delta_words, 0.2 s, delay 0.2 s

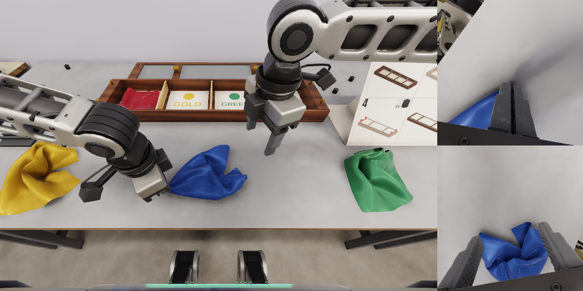R 92 288 249, 0 100 1, 38 1 -92, 69. L -130 383 173, 9 99 5, -50 0 87, 2. Base. Head 0 52. Camera 412, 0 79 61, 100 0 0

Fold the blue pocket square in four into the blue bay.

R left 13 down 21 near 6 ccw 17 close 10 L close 2 B500500500
